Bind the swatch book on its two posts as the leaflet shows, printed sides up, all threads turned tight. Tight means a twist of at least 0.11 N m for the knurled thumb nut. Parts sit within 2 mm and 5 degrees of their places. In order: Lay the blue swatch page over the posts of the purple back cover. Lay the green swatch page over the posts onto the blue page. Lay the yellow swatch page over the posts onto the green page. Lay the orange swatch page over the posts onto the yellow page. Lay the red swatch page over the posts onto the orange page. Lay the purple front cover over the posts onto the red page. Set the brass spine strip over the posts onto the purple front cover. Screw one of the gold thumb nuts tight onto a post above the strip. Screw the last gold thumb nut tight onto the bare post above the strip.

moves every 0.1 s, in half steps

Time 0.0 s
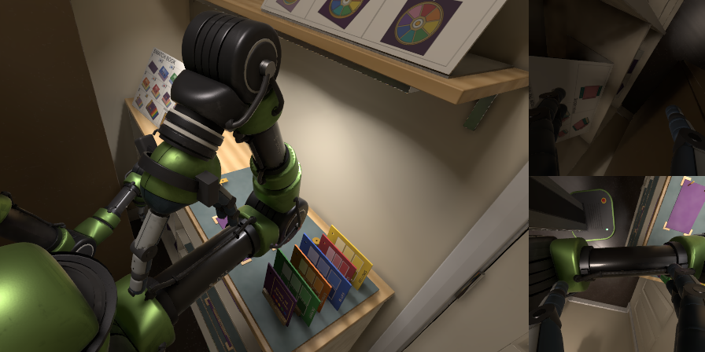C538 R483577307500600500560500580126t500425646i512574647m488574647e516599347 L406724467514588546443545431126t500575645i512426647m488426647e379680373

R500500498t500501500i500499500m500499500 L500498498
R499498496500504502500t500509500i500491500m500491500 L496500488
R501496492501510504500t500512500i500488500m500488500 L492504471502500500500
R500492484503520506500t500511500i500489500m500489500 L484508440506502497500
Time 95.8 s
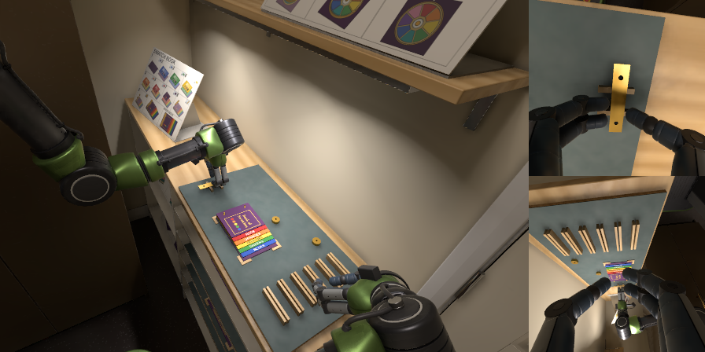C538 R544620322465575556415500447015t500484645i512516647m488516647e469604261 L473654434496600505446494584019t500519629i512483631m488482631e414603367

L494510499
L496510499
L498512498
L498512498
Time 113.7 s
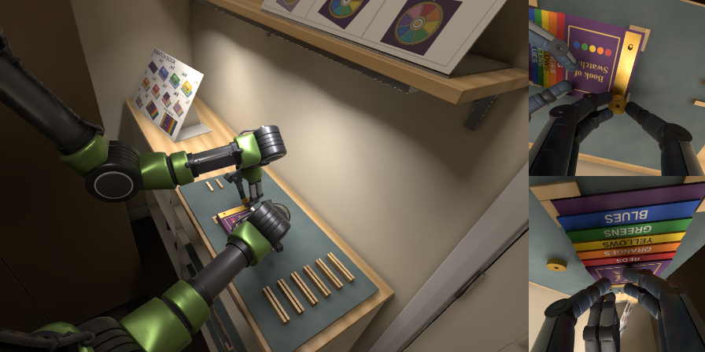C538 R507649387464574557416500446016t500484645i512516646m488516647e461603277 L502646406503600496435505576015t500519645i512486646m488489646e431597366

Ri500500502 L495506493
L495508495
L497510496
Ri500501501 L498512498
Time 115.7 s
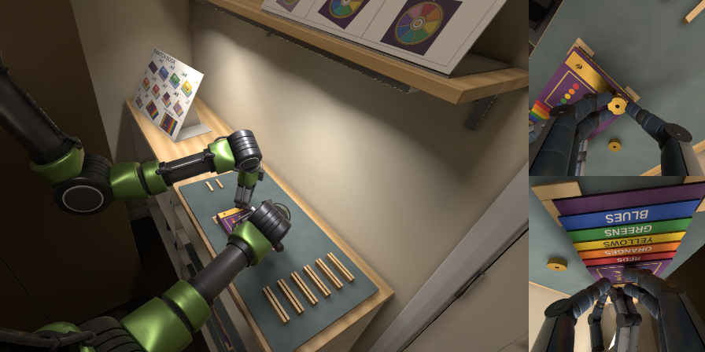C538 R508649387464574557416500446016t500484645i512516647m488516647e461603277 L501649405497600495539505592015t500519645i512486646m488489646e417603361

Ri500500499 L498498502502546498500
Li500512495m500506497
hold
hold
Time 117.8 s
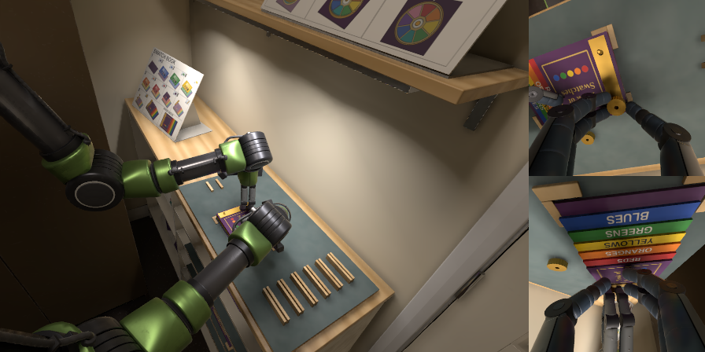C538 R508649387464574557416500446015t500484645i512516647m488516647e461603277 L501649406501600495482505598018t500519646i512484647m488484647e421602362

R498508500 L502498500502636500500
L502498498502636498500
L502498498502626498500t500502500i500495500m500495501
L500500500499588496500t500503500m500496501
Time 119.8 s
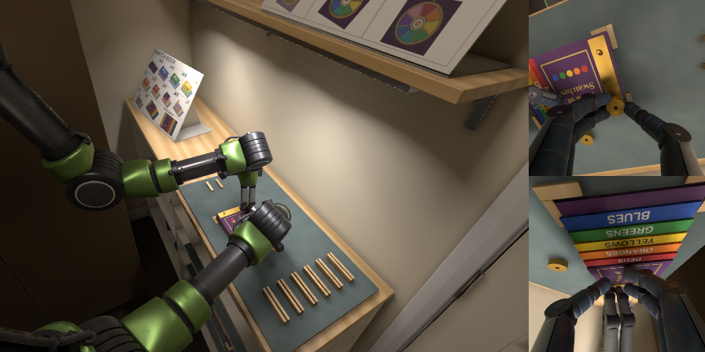C538 R508649387464574557416500446016t500484645i512516646m488516647e461603277 L501650406500600495491505599015t500517644i512485646m488485645e421602362

L502496498502636500500t500489496i500508497m500507498
L500496498502636498500i500508497m500506498
L500498498502628498500t500492498i500506498m500504499
L500498500499590496500t500497499i500502499m500501499
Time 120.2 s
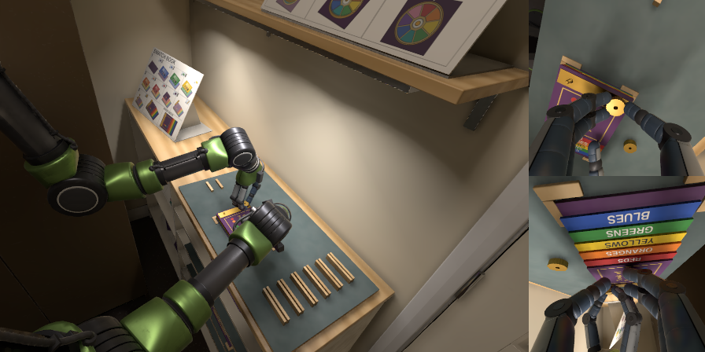C538 R508649387464574557416500446016t500484645i512516647m488516647e461603277 L501649406496600496559505581016t500517644i512484646m488485645e413604361

Ri500501501 L500496500500546498500t500501500i500499500m500499500
L500498500500516498500t500502500i500498500m500498500
Li500498500m500498500
Ri500502501
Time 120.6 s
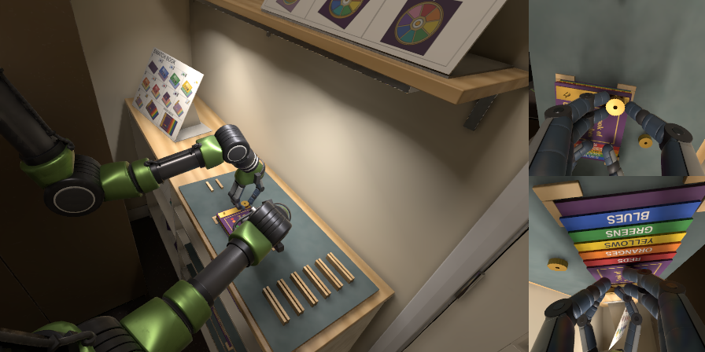C538 R508649387464574557416500446015t500484645i512516647m488516647e461603277 L501649406496600498581504559020t500519645i512482646m488482646e411605361

hold
hold
L498500498500454500500
L496500499500408500500
L498498500502374498500i500498500
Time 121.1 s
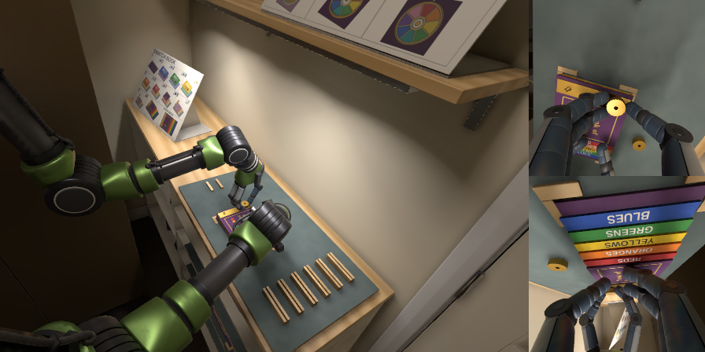C538 R508649387464574557416500446015t500484645i512516647m488516647e461603277 L501649406497600497572505569021t500520645i512481646m488481646e413604360

L498500500504366497500
L500498500504364497500i500499500
L498498500502364500500
L498498500502364502500t500499499
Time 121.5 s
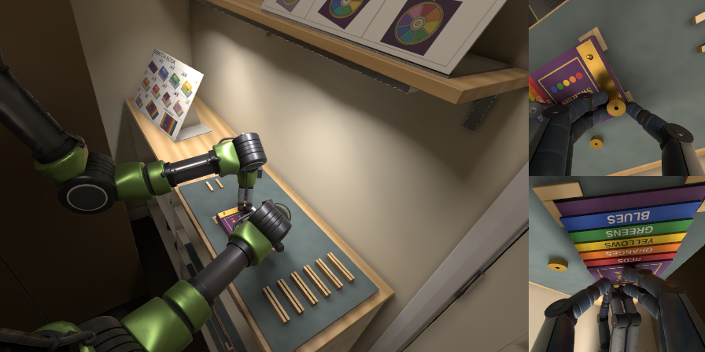C538 R508649387464574557416500446016t500484645i512516647m488516647e461603277 L501649406502600497489503599022t500520645i512480646m488481646e421602361

Ri500502501 L500498500502372502500t500498501i500503501m500502501
L500498498502410502500t500496499i500503499m500502500
L500498498500462502500t500488496i500510497m500509497
L498500498500532502500t500481491i500515494m500515494
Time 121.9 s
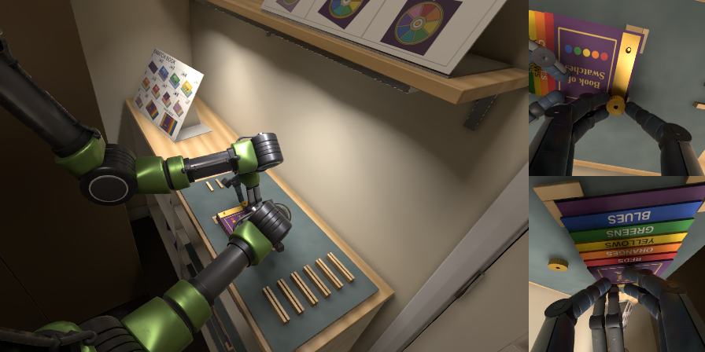C538 R508649387464574557416500447016t500484645i512516646m488516647e461603277 L501649406503600499437502577019t500518645i512482646m488483646e429598364

L500498498500588502500t500487495i500509497m500509497
L500498498500622500500t500490497m500506499
L500498498500634500500t500490497
L500498498502636500500m500507498
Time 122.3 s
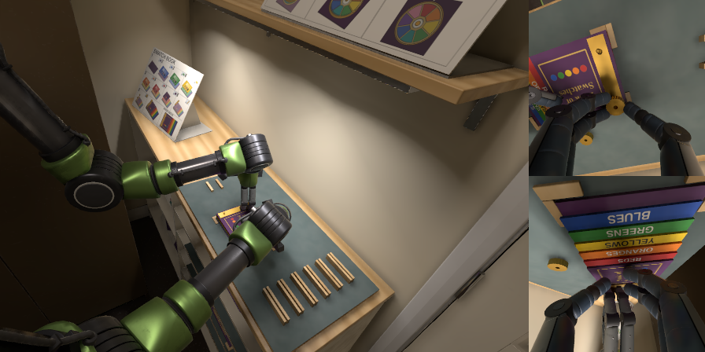C538 R508649387464574557416500446016t500484645i512516646m488516647e461603277 L501649406501600497491503600016t500517644i512484645m488485646e421602361

L500498498502638500500i500507498
L500498498502638498500t500491497i500506498m500505498
L500498498502630498500t500493498i500504499m500503499
L498498500501592496500t500498499i500502499m500501499
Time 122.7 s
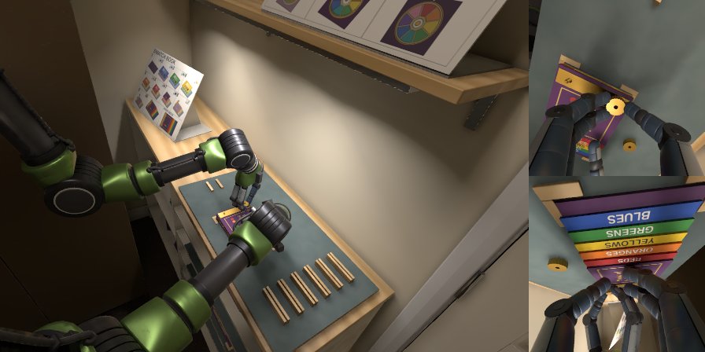C538 R508649387464574557416500446016t500484645i512516646m488516647e461603277 L501649406498600498559503581016t500517644i512484646m488485646e412605360

L498498500501540496500t500501500i500499500m500499500
L498498500502470498500t500502500i500498500m500498500
L498498500500416500500t500502500i500498500m500498500
L498500500500380500500
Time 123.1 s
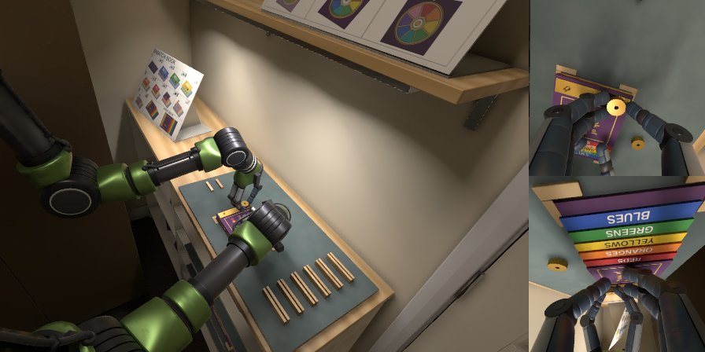C538 R508649387464574557416500447015t500484645i512516646m488516647e461603277 L501649406499600499571502571020t500520645i512482646m488483646e411605360

Ri500502502 L500498502500368498500
L500498500500364500500
L500498500500364500500
L498498500500364502500
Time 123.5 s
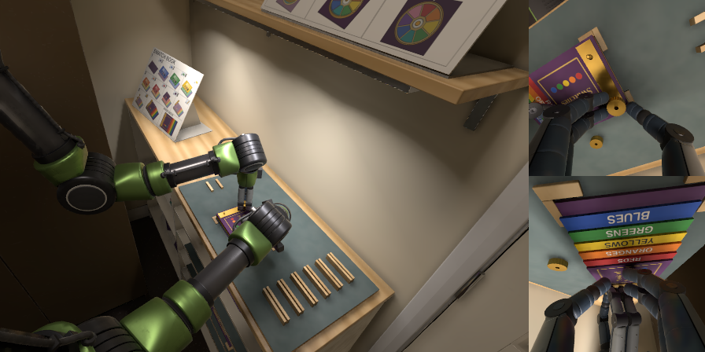C538 R508649387464574557416500447015t500484645i512516647m488516647e461603277 L501649406501600498489503599022t500520645i512481646m488482646e421602361

L498498500500372502500t500498501i500502501m500501501
L500498500500410502500t500495499i500503500m500503500
L500498500500462502500t500499501i500501501m500501501
L500498498500532500500t500494498i500505499m500505499
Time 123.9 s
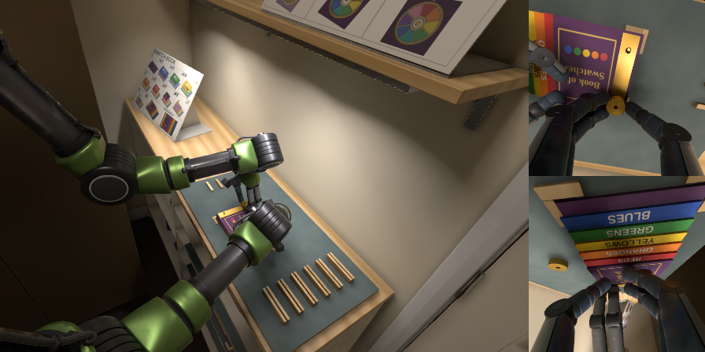C538 R508649387464574557416500446015t500484645i512516647m488516647e461603277 L501649406502600499436502577019t500519645i512483646m488483646e429598364

Ri500503501 L500498498500588500500t500487495i500510497m500510497
L500500498500622500500t500485494i500511496m500511496
L500498500502634500500t500490496i500507497m500506497
L500498498502636500500t500492497i500506498m500505498
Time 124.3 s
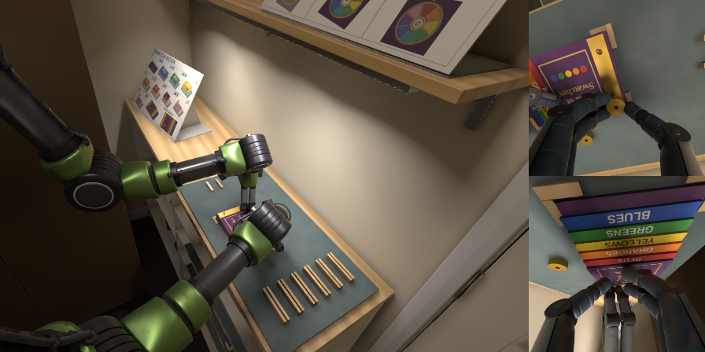C538 R508649387464574557416500446015t500484645i512515646m488516647e461603277 L501649406501600498491502600015t500517644i512484646m488485646e421602361

L500498498502636500500t500494498i500505498m500504499
Ri500504502 L500498498502636500500t500494499i500504499m500503499
L500498500502628498500t500496499i500503499
L500498500501590496500t500498500i500501500m500501500
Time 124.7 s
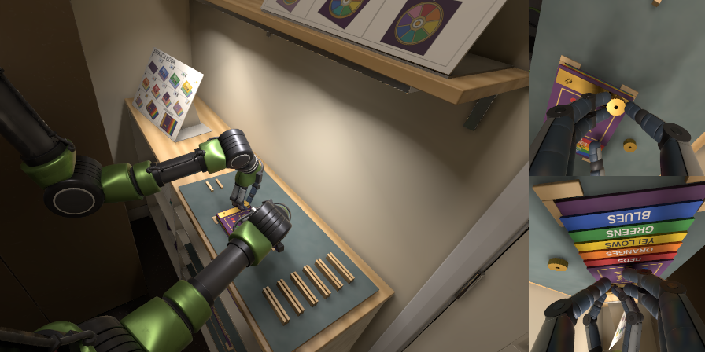C538 R508649387464574557416500447015t500484645i512515646m488516647e461603277 L501649406498600498559503581017t500518645i512484646m488485646e412605360

L500498500501540496500t500500499i500499500m500499500
L498498500500470498500t500502500i500498500m500498500
L498500500498416500500t500503500i500498500m500497500
L498500500498380500500t500502500
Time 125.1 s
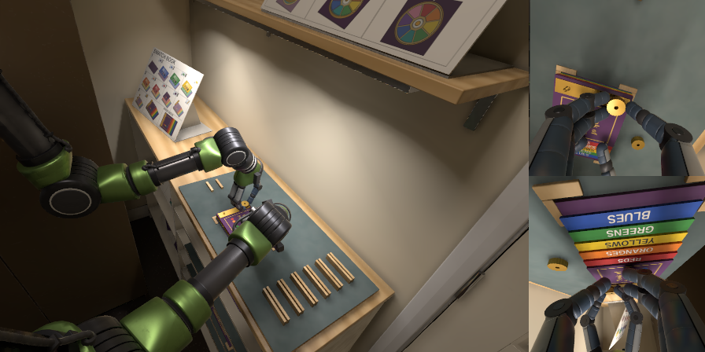C538 R508649387464574557415500447015t500484645i512516646m488516647e461603277 L501649406499600499571502570020t500520645i512482646m488483646e411605360

L500498500500368500500
Ri500504502 L500498500502364500500i500498500m500499500
L500496500502364500500i500498500m500498500
Ri500505502 L498498500500364500500t500501500i500498500m500498500
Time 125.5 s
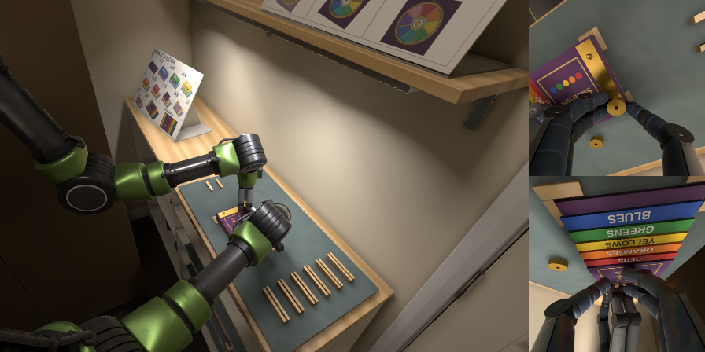C538 R508649387464574557415500447015t500484645i512516646m488516647e461603277 L501649406501600498490502599024t500521645i512480647m488481646e420602361

L498498500500372502500t500497500i500503500m500502500
L498498500500410502500t500496499i500505499m500504499
L498498500500460502500t500498500i500503500m500503500
Ri500504502 L500498498498532502500t500495499i500504499m500504499
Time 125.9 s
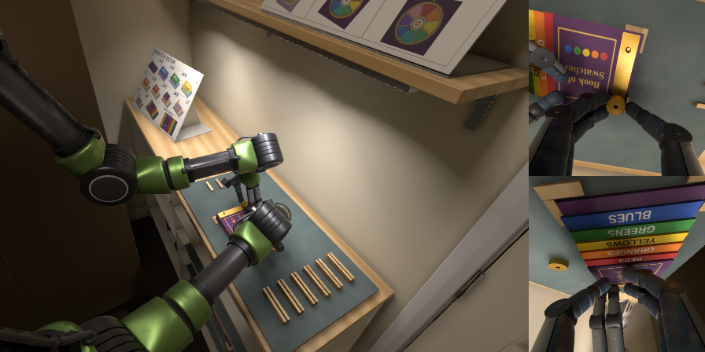C538 R508649387464574557415500447016t500484645i512516647m488516647e461603277 L501649406502600499437502578020t500519645i512482646m488483646e429598364

L500498498498586500500t500491497i500507498m500507498
L500498498500622500500t500495499i500504499m500503499
R496508497 L500498498502634500500t500495498i500505498m500503499
L500498498502636500500t500495498
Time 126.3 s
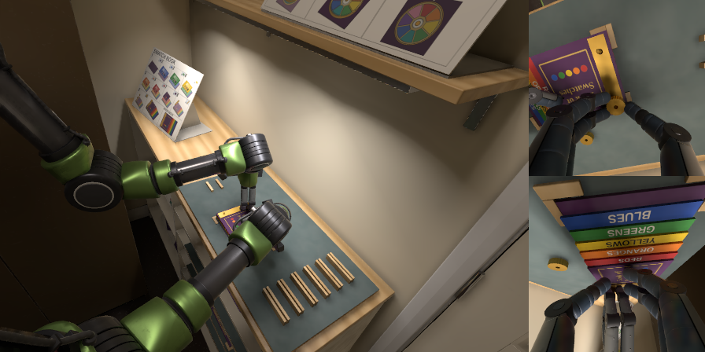C538 R508649387464574557416500446016t500484645i512516647m488516647e461603277 L501649406501600497481503598017t500518645i512483646m488485646e421602361

L500498498502636500500t500494498i500505498m500504499
L500498500502636498500t500493498i500505499
L500498500501628496500t500494498i500504499m500503499
L500498500501590496500t500498500i500501500m500501500
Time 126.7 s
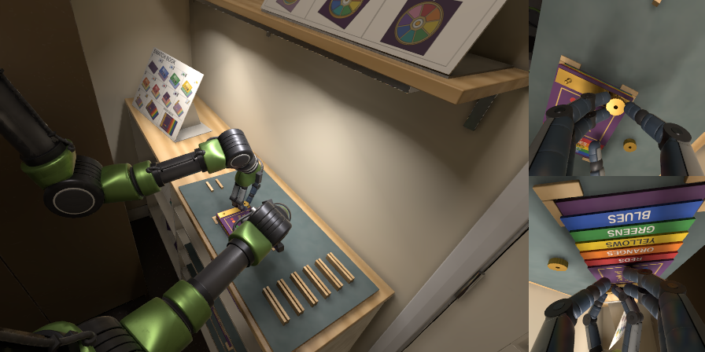C538 R508649387464574557415500447016t500484645i512516647m488516647e461603277 L501649406498600498566503575017t500518644i512483646m488485646e411605360

L500498500501548496500t500501500i500499500m500499500
Lt500503500i500498500m500498500
Lm500498500
L498500500500500500500
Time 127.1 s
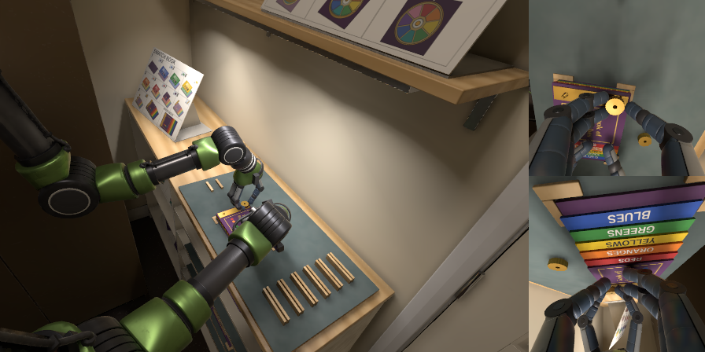C538 R508649387464574557415500447016t500484645i512516647m488516647e461603277 L501649406500600499581501559022t500520645i512481647m488482646e409605360

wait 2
Ri500503501 Lt500501500i500498499m500498499
Li500498500
hold
Lt500501500i500498500m500498500
Lt500502500i500498500m500497501
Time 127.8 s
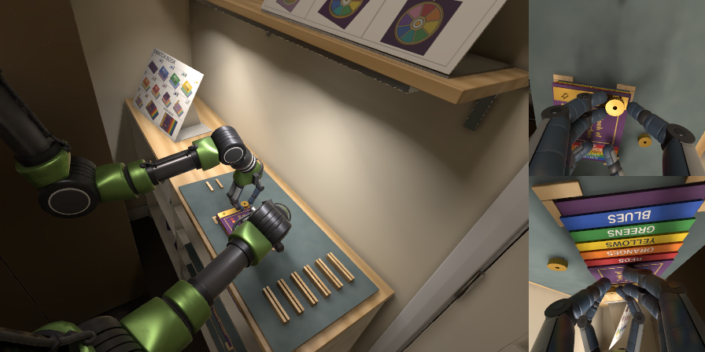C538 R508649387464574557416500447016t500484645i512516646m488516647e461603277 L501649406499600499580501559026t500522645i512479646m488480645e409605360

L500502498t500502501
L500504498
L500508498
L498508500t500501500
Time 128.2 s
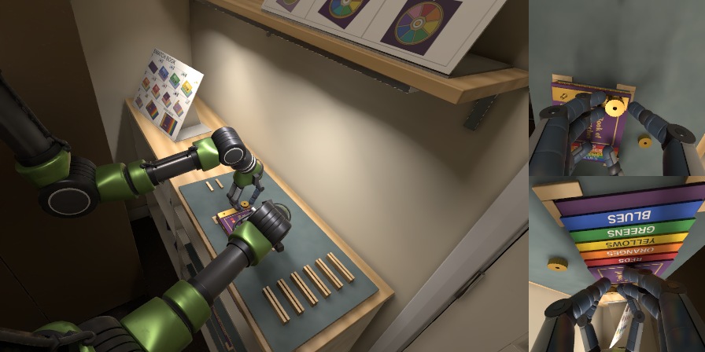C538 R508649387464574557415500447016t500484645i512516646m488516647e461603277 L501650406499600499580501559029t500524645i512478646m488478646e409605360

R500500498500500500500 L500498498i500499501
L500498500m500499501
R500500500i500504502 L500498500
hold
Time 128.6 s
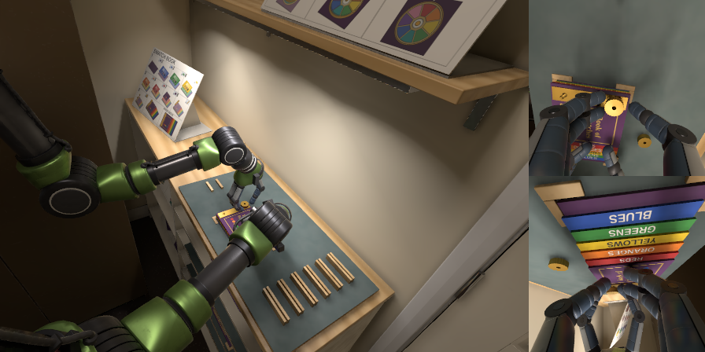C538 R508649387464574557415500447016t500484645i512517647m488516647e461603277 L501650406499600499580501559030t500524645i512477647m488477647e410605360

hold
Ri500502501
L498500498500496500500t500498500i500501500m500502500
R498504498i500501501 L498500498500464500500t500497499i500502499m500503499
R498506498 L496500499500420500500t500494498i500505498m500505498
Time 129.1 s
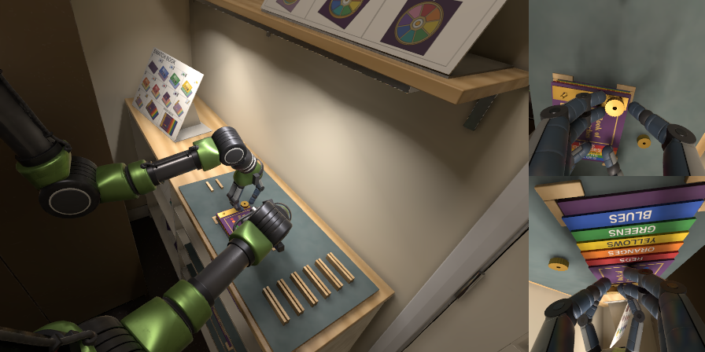C538 R508649387464574557415500447016t500484645i512517647m488516647e461603277 L501650406499600499577501564028t500523645i512478646m488478647e410605360

L496498499500384500500t500499500i500501500m500501500
R498506498 L498496498500368500500t500501501i500499501m500499501
Ri500501500 L500496500500364500500m500498501
L500496500500364500500
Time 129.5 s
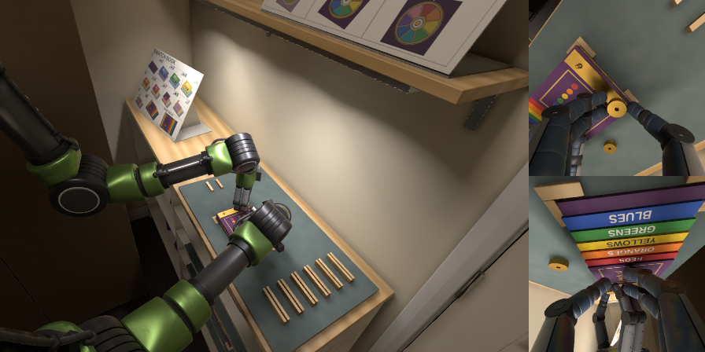C538 R508649387464574557415500447016t500484645i512516647m488516647e461603277 L500650405501600497514502599026t500522645i512479646m488479647e417603360

L500498500500364500500
L500498498500368502500t500498500i500502500m500503500
L498498498500402502500t500498499m500502499
Lt500490497i500508498m500507498
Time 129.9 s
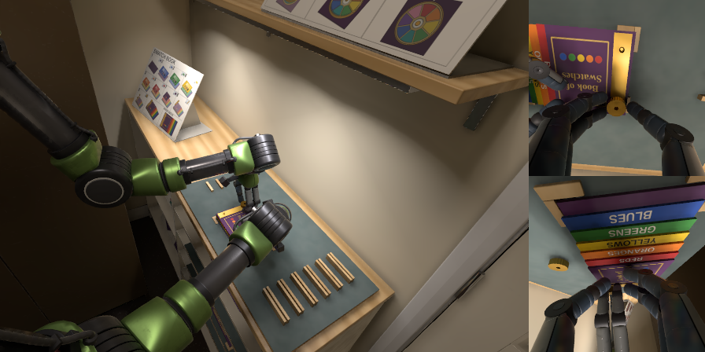C538 R508649387464574557415500447016t500484645i512516646m488516647e461603277 L501650406502600499447502585025t500522645i512479647m488480647e428599364

L498498498500518502500t500499500i500501500m500501500
R496506499 L500498500500578500500t500492498i500506498m500506499
L500498498500618500500t500486495i500510497m500510497
Ri500501501 L500498500500632500500t500485494i500511496m500511496
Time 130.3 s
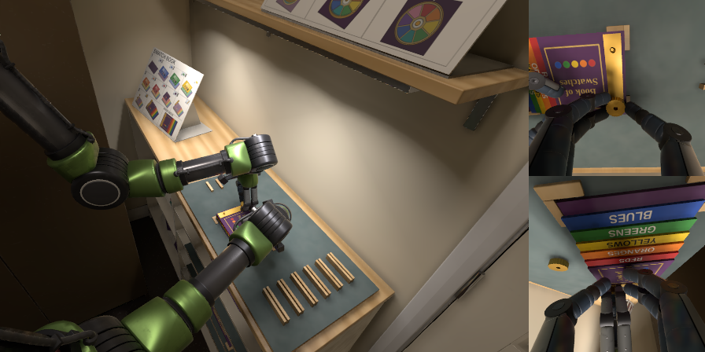C538 R508649387464574557415500447016t500484645i512516646m488516647e461603277 L500650406501600498468502595017t500518644i512484645m488484646e424601362

Ri500501501 L502498498502634500500m500511496
L502498498502636500500t500488495i500507498m500509497
L502498498502636498500t500489496i500506498m500508497
L500498498502632498500t500491497i500504499m500506498
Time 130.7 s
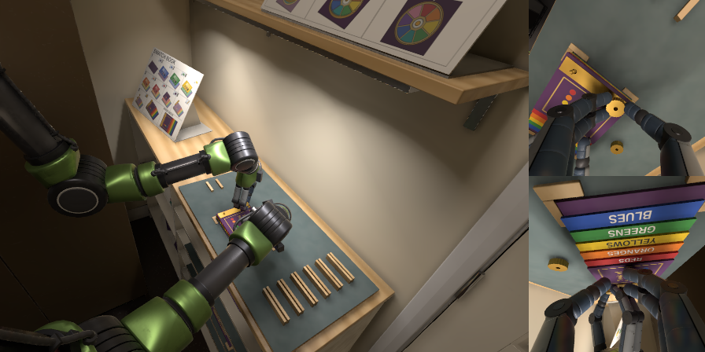C538 R508649387464574557415500447015t500484645i512516646m488516647e461603277 L501650406499600498538503592015t500517644i512485645m488485645e413604360

L500496498501598496500t500496499i500502499m500503499
Ri500501502 Lt500501500i500499500m500499500
L500498498500482498500t500502500i500498500m500498500
L498498498498424500500i500498500m500498500
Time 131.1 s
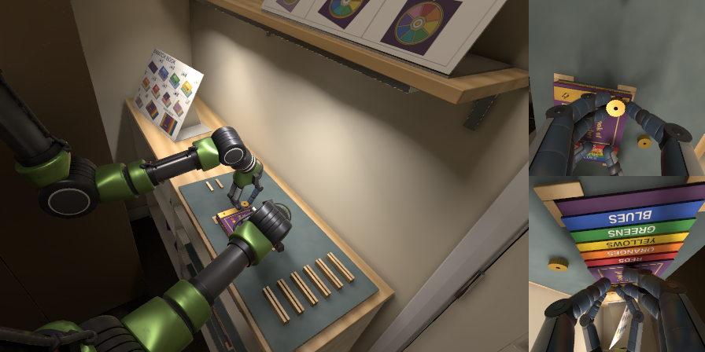C538 R508649387464574557415500447015t500484645i512516647m488516647e461603277 L501650406499600499577501564019t500519645i512484646m488483646e410605360

R498506498 L500498498498384500500
Ri500502501 L498498500500368500500
L500500500502364500500
L500498500502364500500
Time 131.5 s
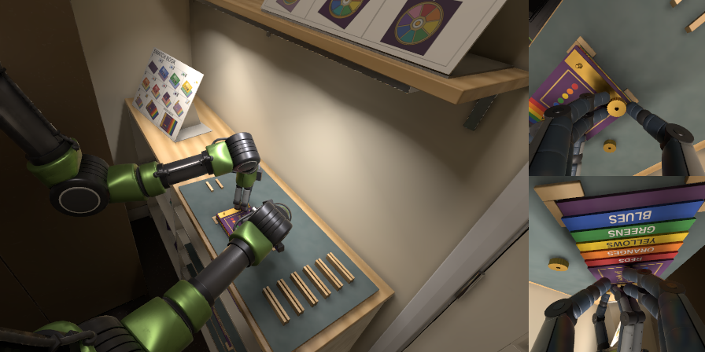C538 R508649387464574557415500447015t500484645i512516647m488516647e461603277 L500650405500600497524503597021t500521645i512482646m488482646e417603360

L498498500500364500500t500500499
L498498500500368500500t500502501i500500501m500501501
L498498500500402502500t500498500i500501500m500501500
Ri500502501 Lt500489497i500507498m500508498
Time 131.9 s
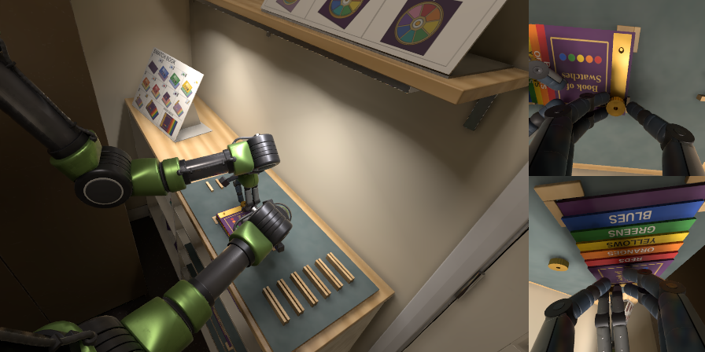C538 R508649387464574557415500447015t500484645i512516647m488516647e461603277 L500650406502600499441502581022t500521645i512482646m488482646e428599364

L500498498498518502500t500480492i500514495m500514495
L500498498500578500500t500482492i500515495m500514495
L500498498500618500500t500488496i500510497m500509497
L500498498502632500500t500490497i500508498m500508498
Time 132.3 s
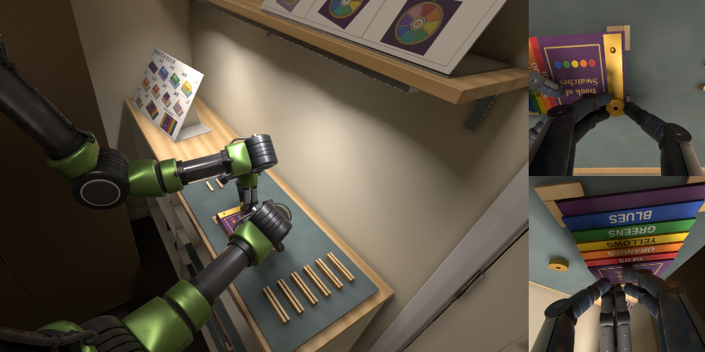C538 R508649387464574557415500447016t500484645i512516647m488516647e461603277 L500650406501600498458502591015t500517644i512485646m488485646e424601362

L502498498502636500500t500491497i500507498m500507498
Ri500502501 L502498498502638500500t500491497i500506498m500506498
L500498498502638498500t500492497i500505498m500505498
L500498498502634498500t500494498i500504499m500503499
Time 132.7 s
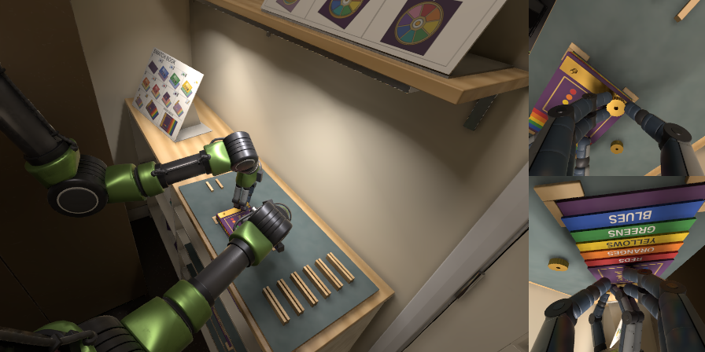C538 R508649387464574557415500447015t500484645i512516647m488516647e461603277 L501650406498600498547503588016t500518644i512485646m488485646e413604360

L500498498501600496500t500497499i500502499m500501499
L500498500501552496500t500501500i500499500m500499500
L500498500500482498500t500502500i500498500m500498500
L498498498500424500500t500503500i500498500m500497500
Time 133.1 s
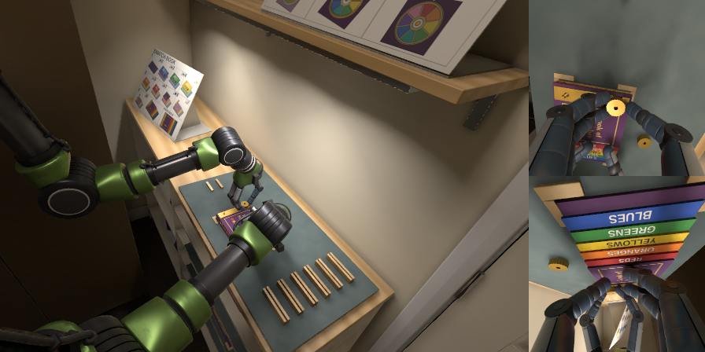C538 R508649387464574557415500447015t500484645i512516646m488516647e461603277 L501650406499600499577501564019t500520645i512483646m488483646e410605360

L498500498498384500500i500498500m500498500
L498500500500368500500t500501500
L500498502500364500500
L500496500502364500500i500499500m500499500
